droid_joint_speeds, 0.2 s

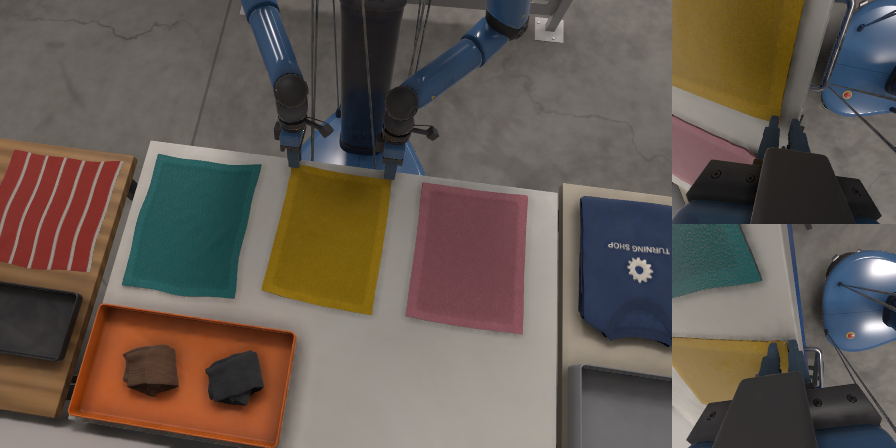R joints -27 -35 123 -8 -72 119, 276 -150 863, 32 0 -95, -95 1 -32, 16. L joints -43 -30 121 -13 -78 -46, 276 101 865, 32 0 -95, -95 0 -32, 16. Torso joints 776. Base. Camera 822 53 2039, -31 -6 -95, -14 99 -1

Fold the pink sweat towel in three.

[0.12, 0.11, 0.23, 0.11, -0.50, -0.19, 0.83, 0.23, 0.08, 0.24, 0.22, -0.39, -0.29, 0.83, 0.000, 0.000, 0.000, 0.00]
